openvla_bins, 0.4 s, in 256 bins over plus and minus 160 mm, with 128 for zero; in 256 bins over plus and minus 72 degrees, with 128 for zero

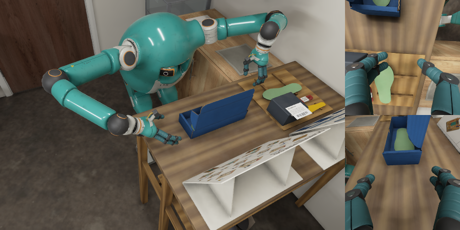R -16 53 1027, 71 9 70, 47 68 -56, 116, tips 0 -67 146, 12 66 147, -12 66 147. L 364 -172 1185, -9 69 72, -47 -66 58, 60, tips 0 39 145, 12 -38 147, -12 -38 147. Base. Camera 1716, 7 -66 -74

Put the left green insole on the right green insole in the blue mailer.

128 128 128 128 128 128 234 128 128 128 128 128 128 128 128 128 212 118 152 129 126 129 121 128 128 128 128 128 128 128 128 128 128 128 128
